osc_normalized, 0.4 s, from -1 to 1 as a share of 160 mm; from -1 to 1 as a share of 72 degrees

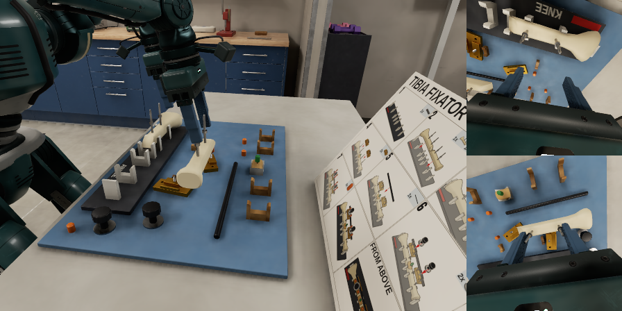R 541 -103 999, 22 0 -98, 1 -100 0, 64. L 418 96 990, 22 1 -98, -5 100 0, 74. Base. Camera 679 -619 1225, -12 87 -47, 99 15 2

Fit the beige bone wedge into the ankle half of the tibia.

[-0.672, 0.135, 0.060, 0.000, 0.000, 0.000, 0.05, 0.618, 0.003, -0.127, 0.001, -0.031, 0.078, 0.51, 0.000, 0.000, 0.000]
